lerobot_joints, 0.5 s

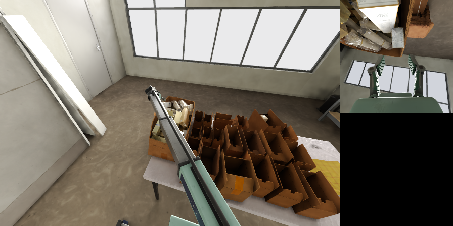R joints -36 89 275 280 -35 -67 -135, 1009 558 282, 63 -19 -76, 9 98 -18, 60. Torso joints 674. Base. Camera 37 193 974, 74 21 -64, 27 -96 0
{"j1.pos": -36.4, "j2.pos": 89.5, "j3.pos": 275.3, "j4.pos": 279.5, "j5.pos": -35.0, "j6.pos": -66.7, "j7.pos": -134.6, "grip.pos": 62, "t1.pos": 674.3, "forward.pos": 0.0, "left.pos": 0.0, "turn_left.pos": 0.0}

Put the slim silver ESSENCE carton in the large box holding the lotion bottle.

{"j1.pos": -35.7, "j2.pos": 87.1, "j3.pos": 283.8, "j4.pos": 287.9, "j5.pos": -36.3, "j6.pos": -64.7, "j7.pos": -133.9, "grip.pos": 53, "t1.pos": 674.3, "forward.pos": 0.0, "left.pos": 0.0, "turn_left.pos": 0.0}
